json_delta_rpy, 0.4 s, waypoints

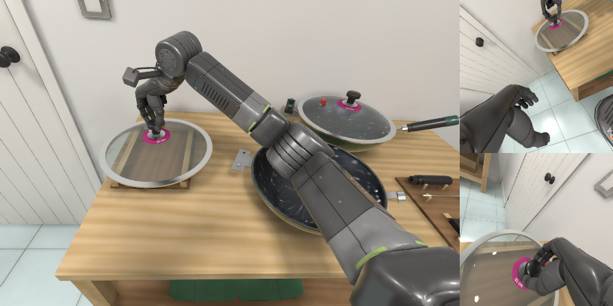R 678 -145 125, 0 0 -100, 93 38 0, 36, tips 24 21 124, 17 75 126, -2 70 126, -10 42 62, -22 41 56. L 422 240 202, -25 9 -96, -91 33 26, 67, tips 15 -6 124, 21 -88 126, 4 -87 125, -12 -88 122, -27 -87 110. Base. Head -30 33. Camera 138 -44 460, 65 -42 -64, -50 -87 7

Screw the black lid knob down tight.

{"right": {"position": {"x": 0.2, "y": -0.1, "z": 0.8}, "rotation": {"roll": -0.1, "pitch": 0.0, "yaw": -0.3}, "grip": 0.45, "thumb": {"thumb_x": -16.1, "thumb_y": -4.5, "thumb_z": 0.0}, "index": {"index_x": 15.6, "index_y": -4.1, "index_z": -0.1}, "middle": {"middle_x": 14.1, "middle_y": 6.9, "middle_z": -0.1}, "ring": {"ring_x": 0.0, "ring_y": 0.0, "ring_z": 0.2}, "little": {"little_x": 0.7, "little_y": 0.1, "little_z": -0.8}}, "left": {"position": {"x": 0.2, "y": -0.3, "z": 0.0}, "rotation": {"roll": -0.3, "pitch": 0.1, "yaw": 0.3}, "thumb": {"thumb_x": 0.1, "thumb_y": -0.5, "thumb_z": 0.0}, "index": {"index_x": 0.0, "index_y": -0.6, "index_z": -0.1}, "middle": {"middle_x": 0.0, "middle_y": -0.5, "middle_z": 0.0}, "little": {"little_x": -0.7, "little_y": -4.2, "little_z": -1.3}}, "base": {"forward": 0.0, "left": -0.6, "turn_left": 0.0}}
